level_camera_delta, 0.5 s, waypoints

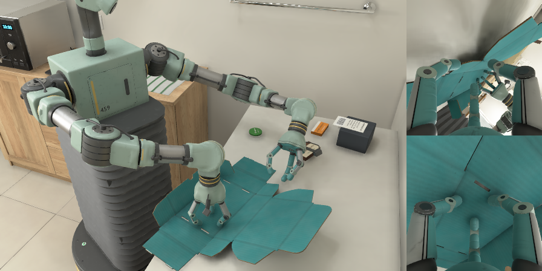R 0 832 777, 0 100 -1, -81 1 59, 51, tips 0 -33 146, 30 19 145, -27 16 145. L 238 786 917, -38 63 -68, 54 -44 -72, 56, tips 0 36 147, 31 -18 147, -31 -18 147. Base. Camera 848, -2 56 83, 100 3 0

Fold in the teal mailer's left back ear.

R499514502501499500504t500498501i501499501m497501502 L462494472501499498501i499499500m500499500
